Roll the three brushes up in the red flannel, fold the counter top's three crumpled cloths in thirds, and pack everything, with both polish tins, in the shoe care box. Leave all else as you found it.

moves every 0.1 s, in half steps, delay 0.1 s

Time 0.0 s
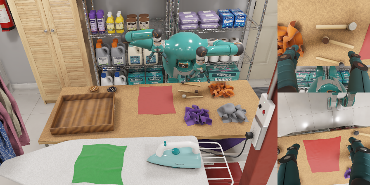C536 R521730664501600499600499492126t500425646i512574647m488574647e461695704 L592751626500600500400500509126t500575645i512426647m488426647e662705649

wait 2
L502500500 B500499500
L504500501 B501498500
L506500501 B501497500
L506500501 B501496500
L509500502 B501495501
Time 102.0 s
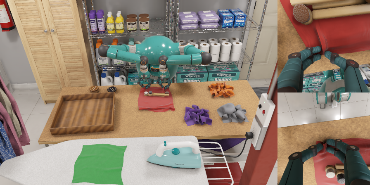C536 R494775648500600500600500491000t500495638i512509642m488509642e422698658 L530775645503600499405503532000t500505638i512490642m488491641e603713637

Rt500500502i500497501m500498501 L496500501t500500502m500502501
R504500499t500498503i500499501m500500502 Lt500502503i500501501m500500502
Rt500497503 L496500501t500502503i500501501m500499502
R504500499i500500501m500500501
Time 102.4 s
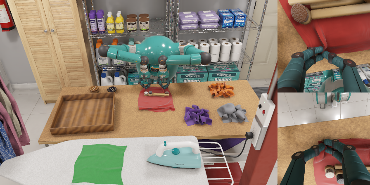C536 R495775648500600500600500491000t500494641i512508643m488509643e422698658 L530775645503600499405503532000t500506640i512491643m488493643e602713637

Rt500500501i500499501m500499501 L496500501t500499501i500502500m500501501
R504500501t500502500i500498500m500498500 Lt500498500i500503500m500502500
Rt500505498i500497499m500496499 L496502503t500496499i500505499m500504499
R504502499t500508497i500494498m500493498 Lt500494497i500507498m500505498
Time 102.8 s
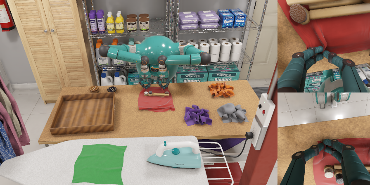C536 R495775648500600500600500491000t500493642i512507644m488507644e423698657 L529774645503600499405503532000t500506642i512491645m488493644e601713637

Rt500510495i500492497m500492497 L496502501t500492497i500509497m500507498
R504502499t500514493i500489496m500489496 L496502501t500487493i500513495m500510496
Rt500515492i500488495m500488495 L496502501t500487493i500514494m500510496
Lt500487493i500515494
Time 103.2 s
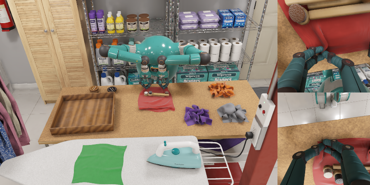C536 R496775648500600500600500491000t500494642i512506644m488506644e424698657 L528775645503600499405503532000t500503641i512492645m488497643e601713636

Rt500515492 Lt500487493m500509496
Ri500488495
Rt500516492 Lm500510496
Lt500487493
Rm500488495 Li500515493m500510495
R502500500 L500500500502500500500
R502492498504500499500m500487494 L500492498504498501500i500516493
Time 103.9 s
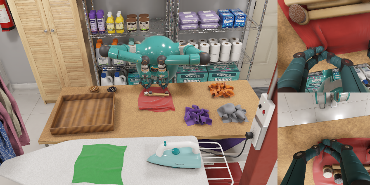C536 R496775648500600500600500491000t500494643i512505644m488506645e424698657 L528774645503600499405503532000t500503641i512492645m488498644e601713636

R501482494506500499500t500516491i500487494 L499484494507496503500t500486492
R500478492506500499500 L498478490507496503500
R500476492506500501500 L498476490509496502500m500510495
R500476490510500500500 L498478488511494502500
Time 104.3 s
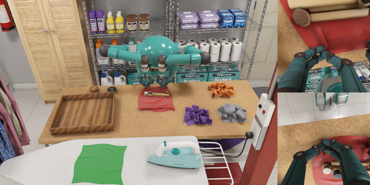C536 R496770646501600504600500491000t500494643i512505645m488506645e424697657 L528770644501600505405500530000t500503642i512493645m488498643e602712637

R500478488512500500500 L497480486512494500500
R499480484512500500500 L497480484512494498500
R500478482512500500500e506496499 L497480484512494498500
R500480482512500500500e507496496 L496480482512494500500e492492502
